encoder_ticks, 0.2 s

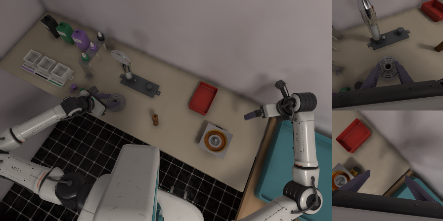R joints 89 46 -68 71 -97 100 -6, 585 -333 137, 15 9 -98, 49 -87 0, 128. L joints 67 94 -74 127 -103 48 17, 453 350 47, 56 -21 -80, -35 -94 0, 54. Torso joints 311. Camera 158 -24 992, 33 11 -94, 34 -94 1
3064,2570,1278,2855,948,3190,1985,128,2813,3117,1202,3495,871,2597,2246,54,311

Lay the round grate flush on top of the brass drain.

3064,2570,1278,2856,949,3190,1985,128,2792,3103,1186,3484,837,2570,2261,54,311
